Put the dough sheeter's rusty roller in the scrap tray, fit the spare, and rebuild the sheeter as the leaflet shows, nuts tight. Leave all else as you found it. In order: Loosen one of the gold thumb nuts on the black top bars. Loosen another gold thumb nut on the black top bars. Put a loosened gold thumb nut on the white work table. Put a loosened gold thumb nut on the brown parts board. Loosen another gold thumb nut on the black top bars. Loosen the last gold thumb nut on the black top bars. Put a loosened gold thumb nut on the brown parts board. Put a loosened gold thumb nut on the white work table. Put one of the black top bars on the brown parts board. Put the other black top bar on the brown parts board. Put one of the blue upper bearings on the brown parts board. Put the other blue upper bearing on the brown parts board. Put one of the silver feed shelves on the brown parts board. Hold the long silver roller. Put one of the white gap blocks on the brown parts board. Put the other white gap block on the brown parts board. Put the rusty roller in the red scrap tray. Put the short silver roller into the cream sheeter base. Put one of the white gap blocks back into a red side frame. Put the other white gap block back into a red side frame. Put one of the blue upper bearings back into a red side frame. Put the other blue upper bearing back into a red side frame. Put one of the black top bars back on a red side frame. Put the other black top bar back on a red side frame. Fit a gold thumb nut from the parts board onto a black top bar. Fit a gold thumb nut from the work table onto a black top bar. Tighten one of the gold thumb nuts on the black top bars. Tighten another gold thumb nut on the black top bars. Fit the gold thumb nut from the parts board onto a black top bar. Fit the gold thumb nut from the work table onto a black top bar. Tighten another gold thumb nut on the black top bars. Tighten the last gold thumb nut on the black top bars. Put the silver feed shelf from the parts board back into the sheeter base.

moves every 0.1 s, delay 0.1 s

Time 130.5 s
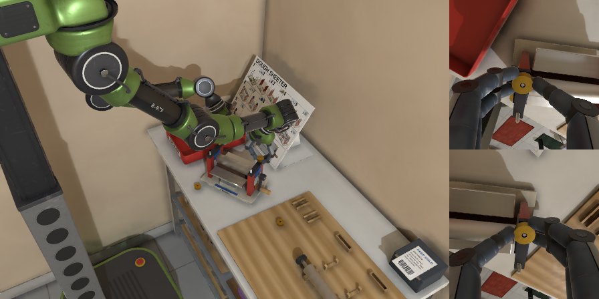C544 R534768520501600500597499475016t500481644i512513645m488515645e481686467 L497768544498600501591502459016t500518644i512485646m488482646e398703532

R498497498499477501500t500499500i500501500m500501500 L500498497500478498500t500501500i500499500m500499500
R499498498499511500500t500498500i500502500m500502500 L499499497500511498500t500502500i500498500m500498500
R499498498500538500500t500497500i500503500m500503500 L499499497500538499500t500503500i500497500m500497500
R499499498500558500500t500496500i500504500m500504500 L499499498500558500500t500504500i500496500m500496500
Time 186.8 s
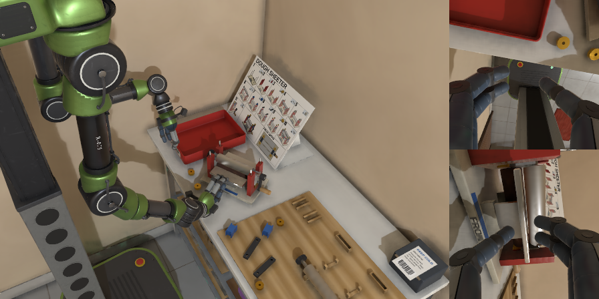C544 R500788507553500585500400500025t500479646i512521646m488521646e423706427 L449772546500600500555500417037t500528646i512474647m488473647e363706521

L501499498501504500500
Rt500505500i500497500m500496500 L504498496502508501500t500501500i500499500m500499500
Rt500506500i500496500m500495500 L513496492504513502500
Rt500506500i500496500 L524495487506518503500t500502500i500498500m500498500
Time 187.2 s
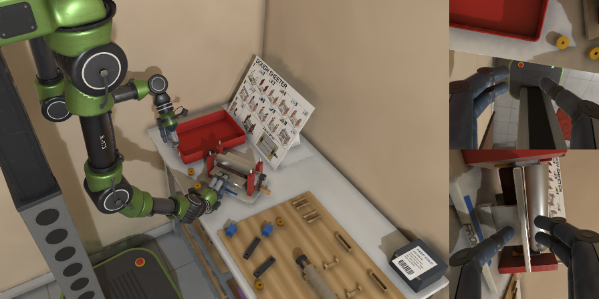C544 R502788510553500585500400500023t500480646i512520646m488520646e425706428 L449772546499600501552501415037t500528646i512473647m488473647e364706522

Rt500506500i500496500m500495500 L536493481508522504500t500501500
Rt500506500i500496500m500495500 L545492476509523503500t500501500i500498500
Rt500506500i500496500m500495500 L551490473509524503500t500501500
R500497499t500503500i500496500m500495500 L554490471509524502500t500502500i500498500m500498500
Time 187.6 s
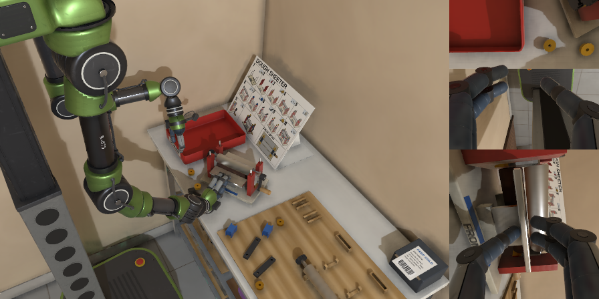C544 R501788510553500585500400500010t500488646i512515646m488514647e425706428 L459771541497599510532510406040t500529646i512472647m488472647e373707526

R499486499t500500499i500496500m500495500 L555490470509525501500
R498475497i500496500m500500499 L555490469509525500500
R494474491i500496501m500501500 L554490470509524500500t500501500
R489481483499501500500i500496500m500502500 L553490470508524499500t500501500i500499500m500498500
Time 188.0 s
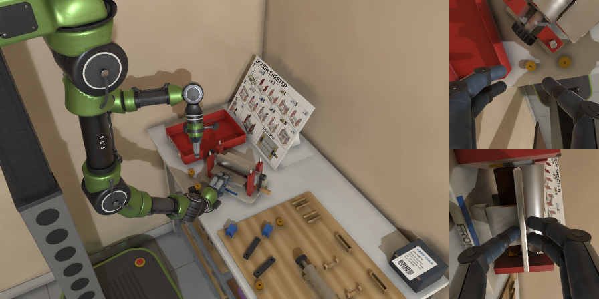C544 R502785510553500585501400500007t500487646i512511646m488510647e423706427 L477768533499598521506521402044t500531646i512470647m488470647e391705528

R488488477497505502500i500495500 L548491472508523499500t500501500
R490491473494509504500t500507497i500495497m500496498 L544493475507521498500
R496490471493513505500t500507498i500496498m500494498 L540494477507521498500t500502500i500498500
R505488469491517506500t500506498i500497498m500494498 L538496479507522497500t500501500
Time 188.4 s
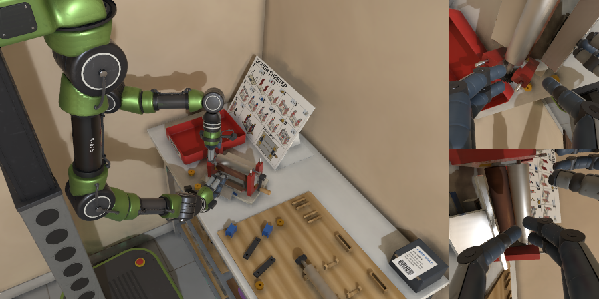C544 R499780504556504583503400503002t500489645i512506646m488511646e414704421 L493765524506595529481530407046t500532646i512469647m488469647e407700526

R513487467491519507500t500501501i500499501m500497501 L535500483508523497500t500502500m500499500
R521486466490520509500t500501502 L529507489508523496500
R525486465491521510500m500498502 L521513496506519496500
R528486465491521510500t500506497i500495498m500495498 L513517502504512497500
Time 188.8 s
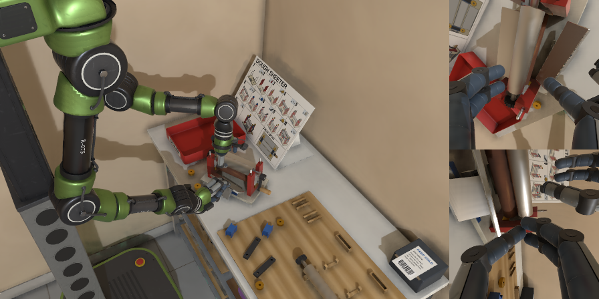C544 R502777494569517570512401512000t500493645i512505646m488506646e407701416 L506765518516592535460539417048t500534646i512468647m488468647e419694522

R530486467491522511500t500516491i500486494m500487494 L507516505
R531486469491521511500t500524485i500480489m500480489 L503511504
R532487471492521512500i500481490m500482490 L501505502500501500500
R532489473493521513500t500520488
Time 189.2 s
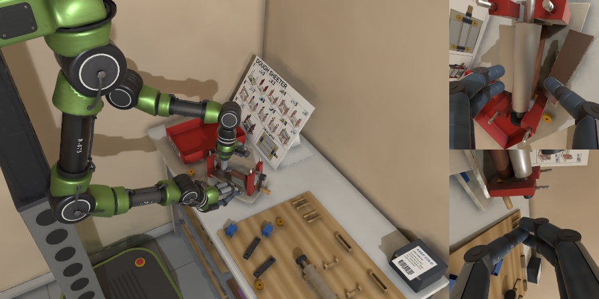C544 R512773483580532551528405517000t500498643i512502645m488502645e405701417 L510770519522591536452543423049t500534646i512468647m488468647e422692521

R532491475494521513500m500484491 L499499500
R531493477495521514500
R531495478495520514500
R531497479496520515500
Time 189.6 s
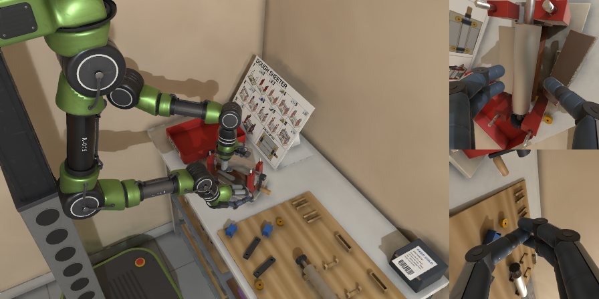C544 R523770474583547529545412515000t500499642i512501645m488502645e410703422 L510771519522591536452542423049t500534646i512468647m488468647e422692521

R532500480497520515500
R532503480498520515500
R533507480499519515500
R533511479499519516500
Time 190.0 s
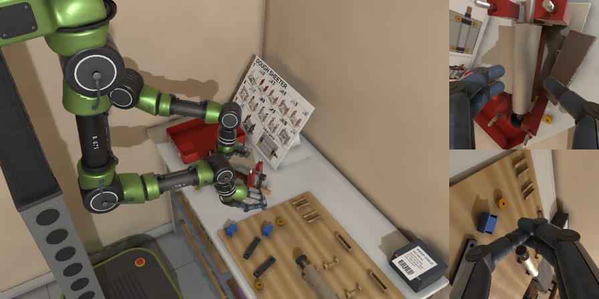C544 R533771466578561509561421507000t500499642i512501645m488502645e422706429 L510771519522591536452542423049t500534646i512468647m488468647e422692521

R534515479500518517500
R534520478501518517500
R535525477502517518500
R536530476503516518500
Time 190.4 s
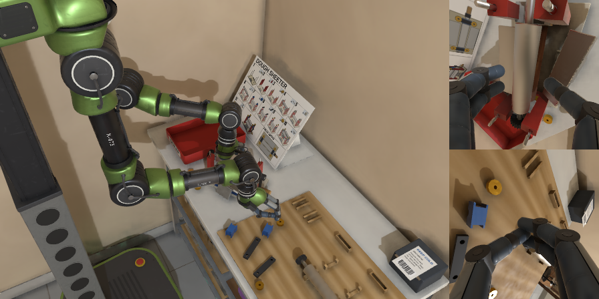C544 R544776459566575494574433493000t500499642i512501645m488502645e439706436 L510771519522591536452542423049t500534646i512468647m488468647e422692521

R533532477503514518500
R526530480504511517500
R517524486503507514500
R508519492503503509500
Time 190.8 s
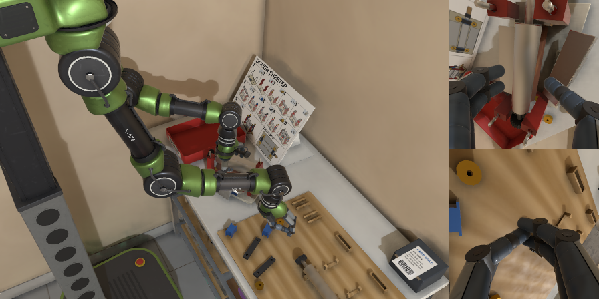C544 R555787452549586487584450478000t500499642i512501645m488502645e461702440 L510771519522591536452542423049t500534646i512468647m488468647e422692521

R502513497
hold
hold
hold
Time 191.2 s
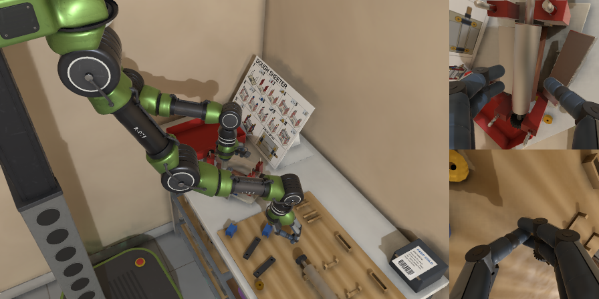C544 R557792450541590488587457474000t500499642i512501645m488502645e471698440 L510771519522591536452542423049t500534646i512468647m488468647e422692521

R499500500
hold
hold
R499489500 L500505503
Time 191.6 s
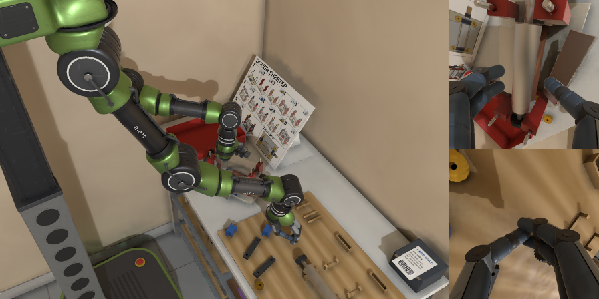C544 R557793450541590488587457474000t500499642i512501645m488502645e471698440 L510771519522591536452542423049t500534646i512468647m488468647e422692521

R497481501499499499500t500522485i500481489m500482489 L501510505
R491479505499494497500t500515491i500487493m500487493 L503516507
R483483511498488494500t500501499i500499499m500499499 L504519508
R472488520498482492500t500489503i500509502m500509502 L503520508
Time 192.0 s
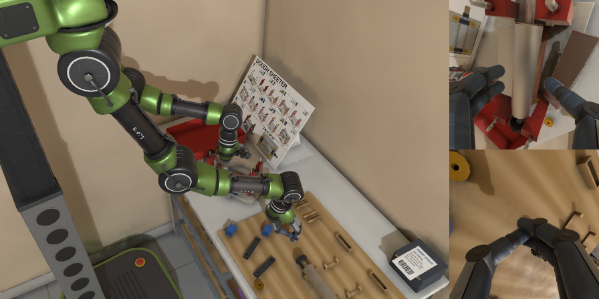C544 R557789450542590489587456476000t500500642i512500645m488501645e468700440 L511774520522591536452542423049t500534646i512468647m488468647e424691521

R462493528498480490500t500490503m500507501 L503518508
R455496534499479490500t500489502i500510501m500509501 L501512506
R450498537499478489500t500494502i500506501m500505501
R449499538500478489500t500495501i500505500m500505501
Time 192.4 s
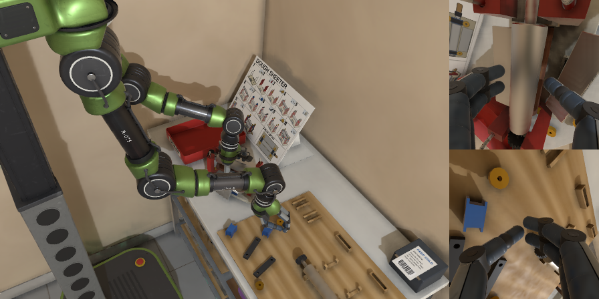C544 R547786458552585497585448495002t500490645i512509646m488509646e452705439 L512780523522591536452542423049t500534646i512468647m488468647e429688522

R448499539501478489500t500496500i500504500m500504500 Lt500496500i500505500m500505500
R449499539502478490500t500497500m500503500 Lt500488500i500512500m500512500
R449498538502478490500t500497500i500503500m500503500 Lt500488500
R450498538503478490500 Lt500495499i500504499m500505499
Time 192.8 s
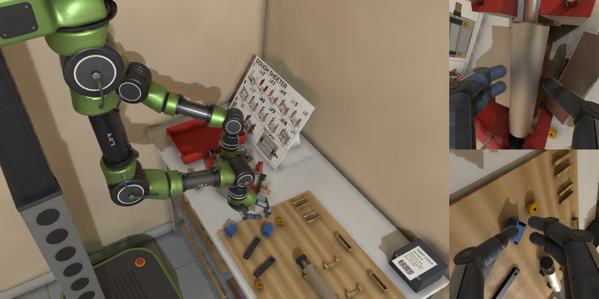C544 R531786471561579511577438515012t500485645i512514646m488514646e434707434 L512780523522591536452542423041t500530646i512472647m488472647e429687522

R450497537503478490500t500497500i500503500m500503500 Lt500485495i500512496m500512496
R450496537504478490500 Lt500475489i500520492m500520492
R450495536505478490500t500497500i500503500m500503500 L499497500500500499500t500471487i500523491m500523491
R450496535506478491500 L499487500502500498500t500470486i500524491m500524491
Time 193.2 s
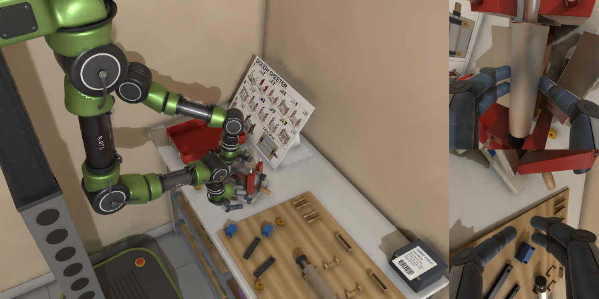C544 R515785483565571528564430530018t500482645i512517647m488517647e422706427 L512780523522591536452542423030t500524645i512477646m488477646e430687522

R452496534506478491500t500497500i500503500m500503500 L499474499505500496500t500470486i500525490m500525490
R456497531506478492500t500498500 L498461499507500495500m500526490
R463499528506479492500t500498500i500502500m500502500 L497452499509500494500
R476502522506482494500 L497445499510500494500
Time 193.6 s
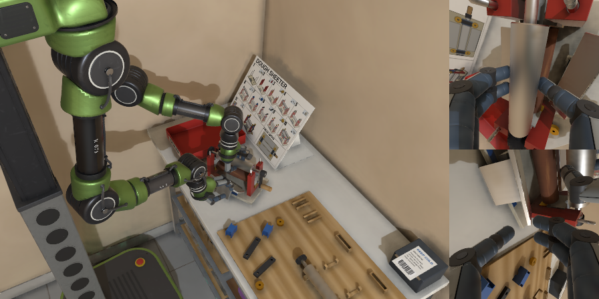C544 R500784495562562547548422539024t500479646i512520647m488520647e417704418 L513775523525588539453547425029t500524644i512477646m488477646e425691521

R488504517505486495500 L498444499511500493500
R496503510503491497500 L498444499511500493500
L498444500511500493500
L497442505511503493500
